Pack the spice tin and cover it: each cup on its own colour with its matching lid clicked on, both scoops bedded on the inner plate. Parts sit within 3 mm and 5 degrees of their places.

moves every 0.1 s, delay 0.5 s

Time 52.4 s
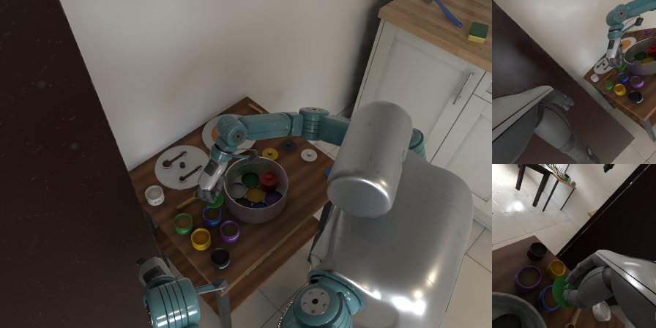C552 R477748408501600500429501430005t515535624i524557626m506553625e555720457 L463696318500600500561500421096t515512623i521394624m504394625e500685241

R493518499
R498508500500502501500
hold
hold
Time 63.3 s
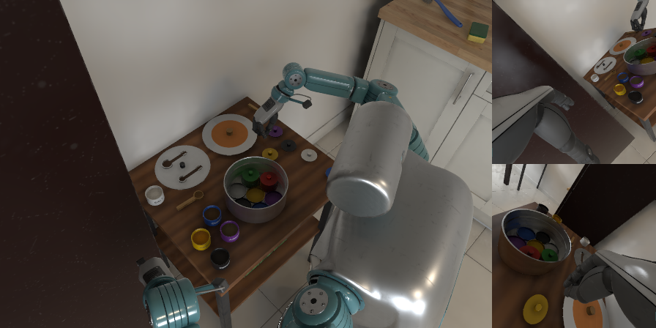C552 R519748470500600501412501452000t515541625i524551626m507551626e609714479 L463696318500600500561500421096t515512623i521394624m504394625e500684241

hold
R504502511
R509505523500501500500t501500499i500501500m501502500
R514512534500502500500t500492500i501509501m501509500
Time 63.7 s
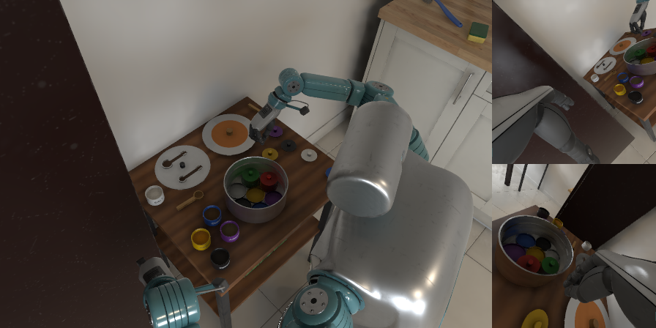C552 R517748465500600501412501452000t515542624i524550625m506551625e606715479 L463696318500600500561500421096t515512623i521394624m504394625e500684241

R516518540500502500500t500486500i500513500m500515500
R517522543500502500500t500486500i500515499m500513500
R516523543500502500500t500491500i499510499m500508500
R516523541500503500500i499505500
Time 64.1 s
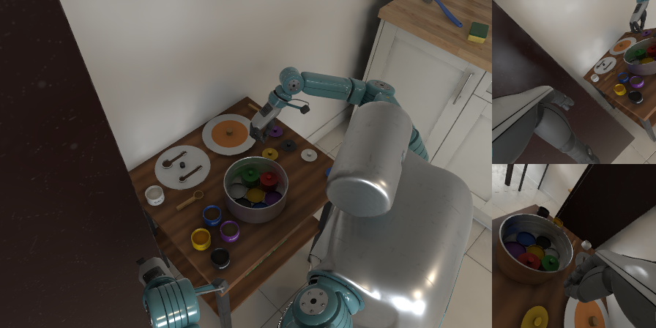C552 R519749469500600501412501452000t515542624i524550625m506551625e608714479 L463696318500600500561500421096t515512623i521394624m504394625e500684241

R515523539
R513522533500502500500
R509519523
R505511512
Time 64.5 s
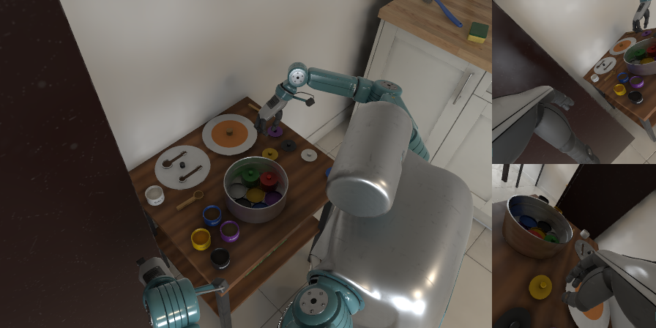C552 R526758487500600500411500455023t515528624i524566625m506566625e613714479 L463696318500600500561500421096t515512623i521394624m504394625e500684241

hold
hold
hold
R500508500t500505500i500496500m500495500
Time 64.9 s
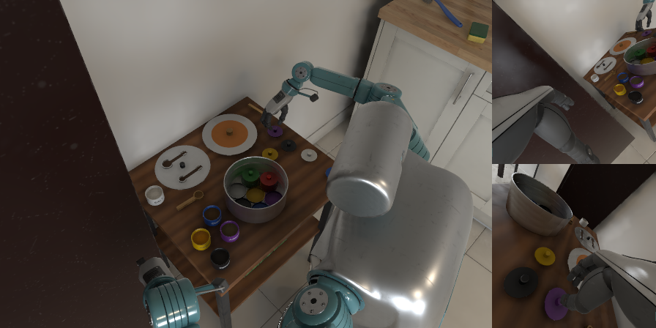C552 R532767501500600499410500457026t515526624i524567625m507567625e612717478 L463696318500600500561500421096t515512623i521394624m504394625e500684241

R500515500501501500500
R500517500t500505500i500495500m500495500
R500513500t500504500i500495500m500495500
R499508500t500504500i500495500m500495500
Rt500504500i500495500m500495500
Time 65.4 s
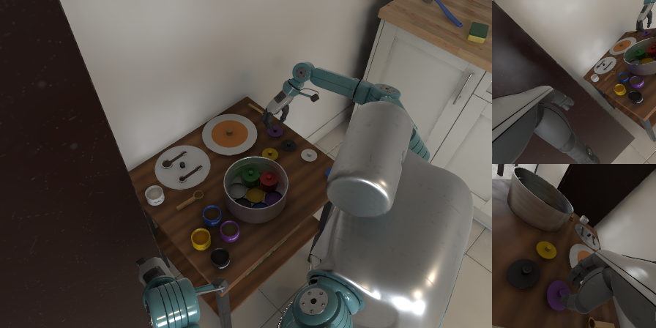C552 R532768502500600500410500457025t515526624i524567625m507567625e612717478 L463696318500600500561500421096t515512623i521394624m504394625e500684241

Rt500504500i500495500m500495500
Rt500501500i500499500m500499500
Rt500507498i499498499m500498499
Rt501513496i499495498m499495497
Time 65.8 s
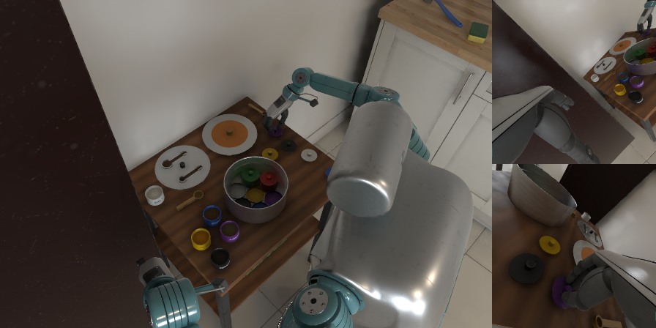C552 R532774502500600501409500458014t515532624i524561625m507561625e612719477 L463696318500600500561500421096t515512623i521394624m504394625e500684241

Rt502516494i499493497m499493496
R500499500
R500490500t501515495i498492497m500492497
R499479498
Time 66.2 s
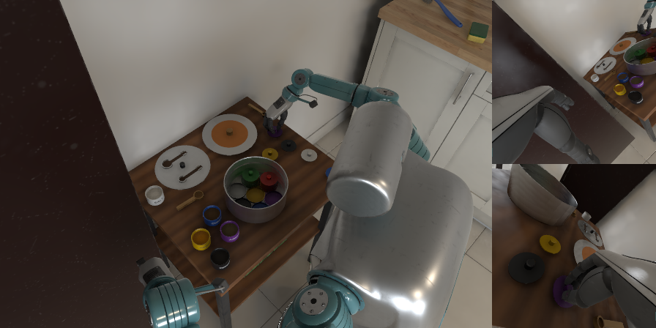C552 R532774502500600501409500458009t515534625i524558626m507557626e612720477 L463696318500600500561500421096t515512623i521394624m504394625e500684241

R497467491500499500500i498491497e505485505
R494460483499498500500
R490461473499498500500
R486467464500498500500
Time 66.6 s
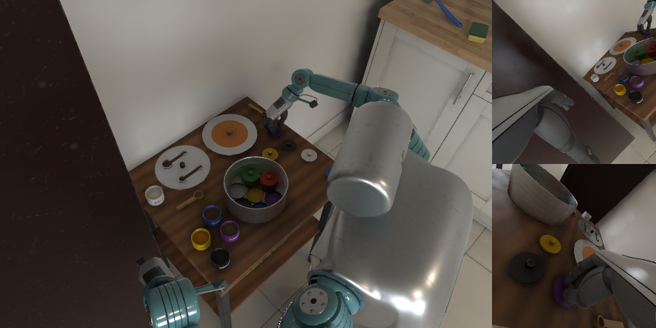C552 R532773502500600501409500458006t516536624i524558625m506557625e612719477 L463696318500600500561500421096t515512623i521394624m504394625e500684241

R484475457500498500500
R482482453500498500500
R481488451499498500500
R481492450499498500500
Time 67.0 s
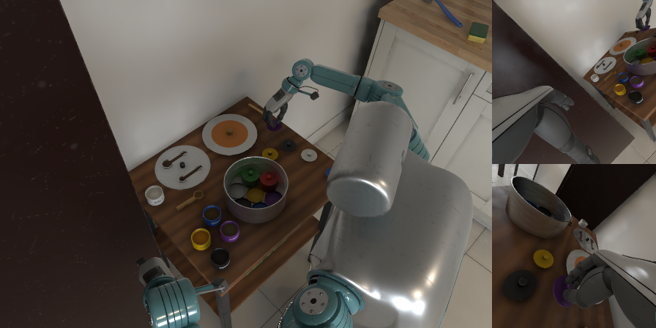C552 R530760497500600500410500457006t516536624i524557625m507556625e614715479 L463696318500600500561500421096t515512623i521394624m504394625e500684241

R481495449499498500500
R481497449500498500500
R481497450500497501500e476506498
R482497450
